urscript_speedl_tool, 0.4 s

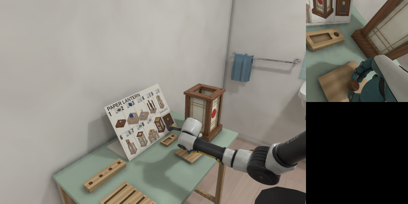R 164 678 859, 0 100 0, 28 0 96, 26, tips 15 27 125, 24 67 126, 6 68 125, -10 40 66, -21 39 60. Base. Camera 714, -2 43 90, 100 4 0

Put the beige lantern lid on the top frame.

speedl(in_tool([0.000, 0.000, 0.000, 0.00, 0.00, 0.00]), a=5)
rq_move(224)
set_thumb([0.000, 0.017, 0.000])
set_index([0.000, -0.021, 0.000])
set_middle([0.000, -0.020, 0.000])
set_ring([0.000, 0.000, 0.000])
set_little([0.000, 0.000, 0.000])
set_base([0.000, 0.000, 0.000])
